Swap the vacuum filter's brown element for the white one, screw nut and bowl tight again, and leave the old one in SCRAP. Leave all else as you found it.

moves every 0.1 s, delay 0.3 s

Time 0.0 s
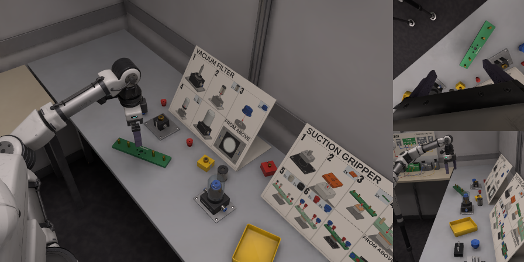C545 R450704447499600500472500596110e384672394

hold
R506500497500503500500
R515501492500507499500
R528501486500512499500
R537502481500516499500
R542502478500518500500e521499510
R544503478500519500500e524498510
R544502478500520500500e526499510
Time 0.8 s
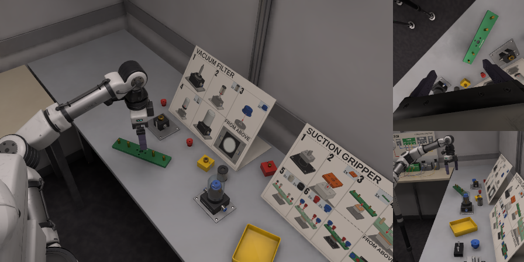C545 R458705444500600500483500599110e386673395

R544503478500520500500e529501511
R544502477500519500500e529501510
R544502477500519500500e531501509
R544502477500520499500e532501508
R544503478500520499500
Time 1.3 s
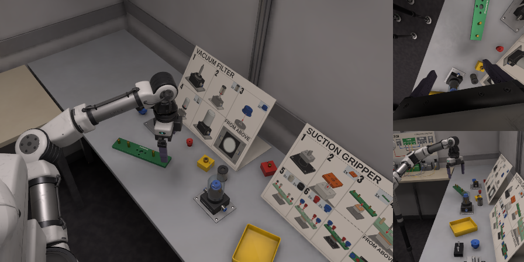C545 R480706432499600500517500599110e398673401

R543504478500519500500
R543506478500519500500
R537508481500517500500
R527512486500514499500e522505503
R515510492500509499500
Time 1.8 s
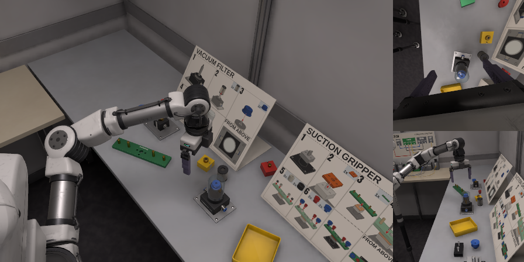C545 R502707421499600500549500587110e415674405

R506506496
hold
R500500500
hold
hold
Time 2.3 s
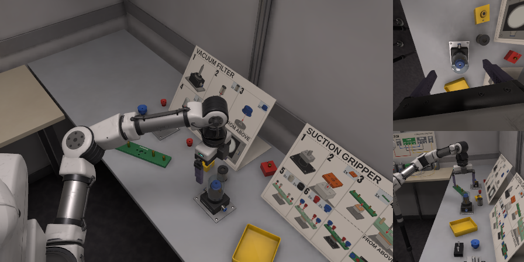C545 R512711416500600500563500577110e425676406

hold
R505508497501504501464
R510518493501508501500
R511531492500513500500
R508539494500516500500e502520506
R504544497500518500500e499522506
R502542499500517500500e497521505
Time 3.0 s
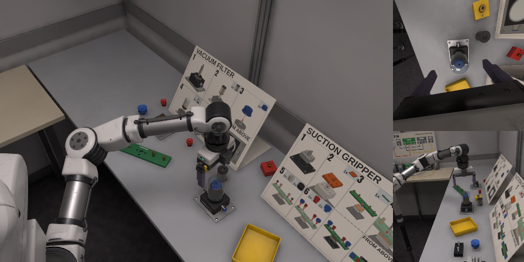C545 R514716414499600501569500573102e427678407

R500534500500513499500
R500522500500509499500
R500511500500505500500
hold
hold
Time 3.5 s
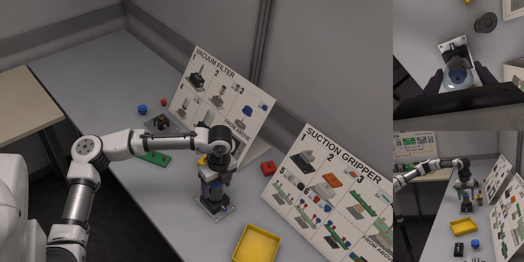C545 R516735413500600500586500552074e427688409

R500500500500500500460
R500500500500500500460
R500500500500500500460
hold
R500499500500500500460
R501499500500500500490
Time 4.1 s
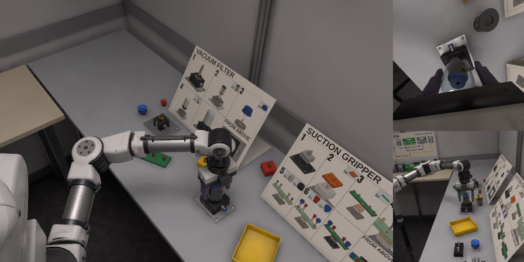C545 R516737413500600500587500549069e427690410

R501499500500500499490
R501499500500500500490
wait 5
R501499500500490500500
R501499500500478500500
R501499500500461500500e498491498
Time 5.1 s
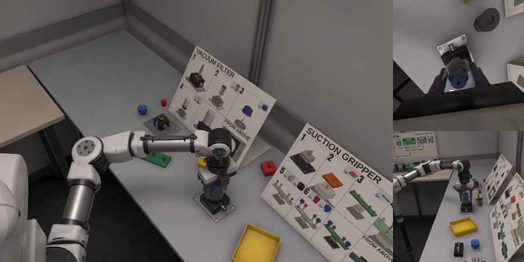C545 R516737413499600500587500549054e427690410

R501499500500449500500
R501499500500442500500e501489498
R501499500500440500500e500489498
R501499500499440500500
R501499500499441500500e500488497
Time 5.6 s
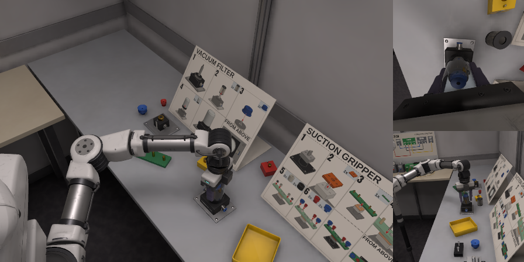C545 R516737413500600500548500588054e427688409

R501499500499441500500
R501499500499441500500e500486496
R501499499499440500500
R501499499499440500500e500487496
R501499499498441500500
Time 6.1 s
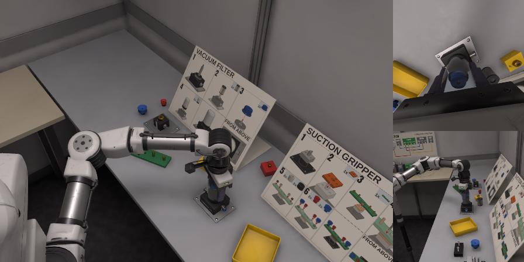C545 R516737413499600501450499587054e426682408

R501499499498441499500e500500500
R501499499499441499500
R502499499499441499500
R502499499499441499500e499503501
R502499499499440499500
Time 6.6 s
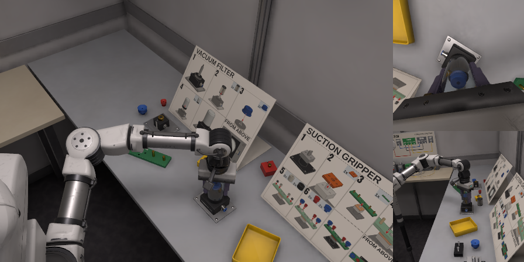C545 R515737413499600501400499503054e426678407

R502499499499440499500
R502499500499444498510e499488496
R502499500499464498500
R502499500499485498500
hold
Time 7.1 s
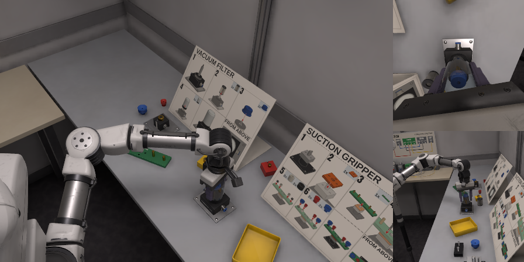C545 R515737413499600500445500416054e426677407

hold
R500500500500499500500
R500500500500503500500
R500500500500521500500
R500500500500541500500e499510503
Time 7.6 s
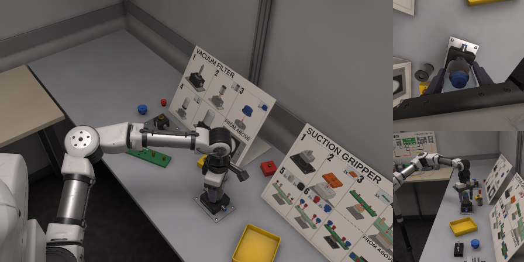C545 R516737413501600500465500406064e426675406

R500500500500552500500
R500500499501555500500e500512504
R500500499501555500500
R499501500501555500500e500510503
R500501500500555500500
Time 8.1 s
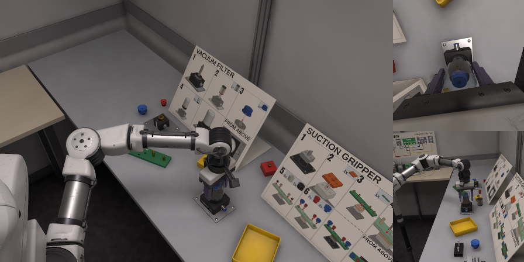C545 R516736413500600499421500439064e426678407

R500500500500555500500e500509502
R500500500500555500500
R500500500501555500500
R500500500501555500500e501509502
R500500500500555500500
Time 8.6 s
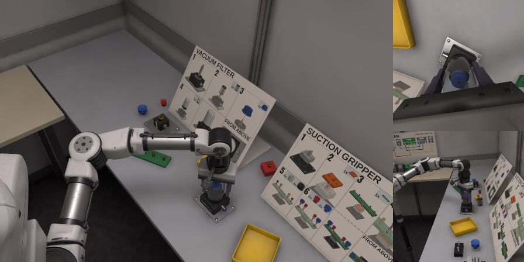C545 R516737413500600499404500529064e426684409

R500500500500555500500e500505501
R500501500500555500500
R500500500501555500500
R500500500501555500500e500507501
R500500500501555500500
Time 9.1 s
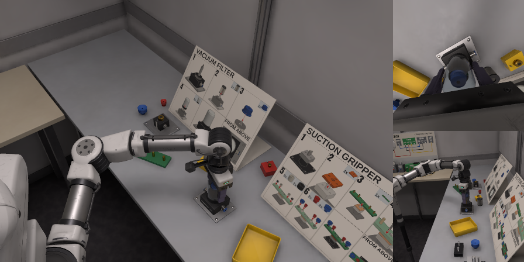C545 R516737413500600500469500595064e427689410

R500500500500555500500e500506501
R500500500500555500500
R500500501500555499500e500506501
R500501500500555499500
R500500500501555500500e501506501
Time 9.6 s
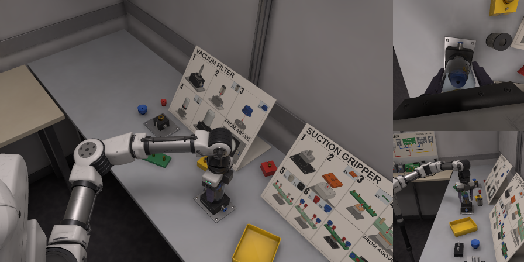C545 R516737413499600500560500580064e428693410

R500500500501555500500e500503500
R500500500501551500500
R500501500500533500500
R500499500500514500500
hold
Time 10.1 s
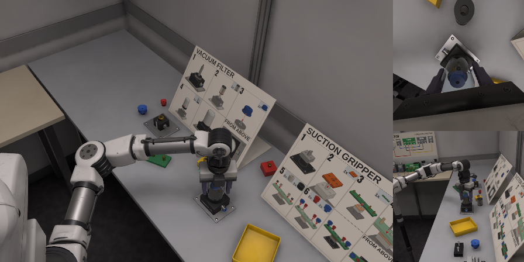C545 R516737413500600501600500497064e428696411

R500500500500500500460
R500500500500499500460
R500500500500500500460
R500500500
hold
R501500500500500499460
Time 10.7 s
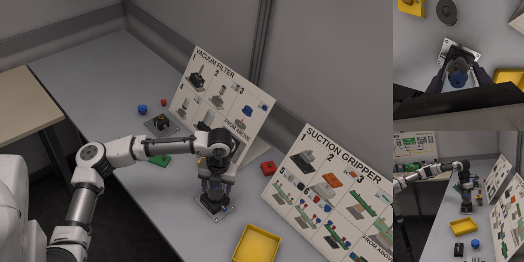C545 R516737413500600501597500477064e428697411

R501500500500496499490
R501500500500478500490e499497500
R501500500500459499490
R501500500500448499500e499495500
R501500500499445500500e499493499
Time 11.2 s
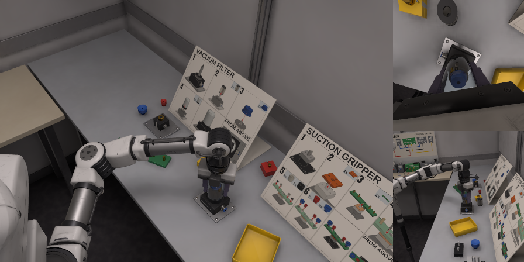C545 R516737413500600501598501478054e428697411

R501500500499444500500
R501500500499444500500e499494499
R501500500499445500500
R501500500499445500500e500493499
R501500500499445500500
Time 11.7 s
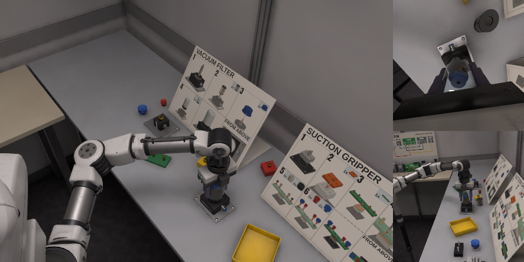C545 R515737413499600501582500558054e428694410

R501500500499444499500e500493499
R501500500499444499500e498490498
R502500500499444499500
R502500500499445499500
R502500500499445499500e500493499
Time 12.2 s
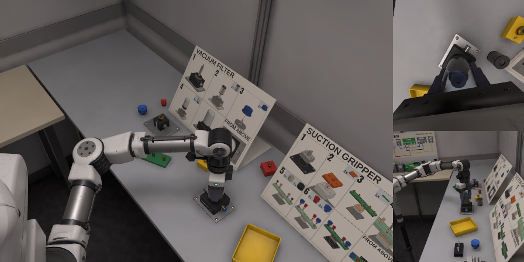C545 R515736413499600501500499600054e427691410

R502500500499445499500
R502500500499445499500e498490498
R502500500499445499500
R502500500499445499500e498488497
R502500500499445499500
